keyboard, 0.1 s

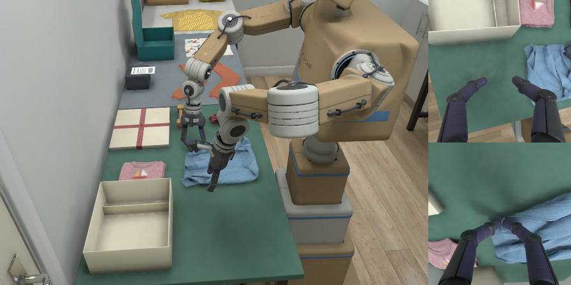R -92 873 1117, -4 97 -25, 99 0 -16, 0, tips 0 -5 146, 0 12 146. L -21 732 794, -26 95 16, 2 -16 99, 45, tips 0 31 146, 0 -31 147. Base. Camera 1694, -1 60 80, 100 1 0

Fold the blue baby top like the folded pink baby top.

R> d1 x1 thumb 0 -1 0 index 0 1 1
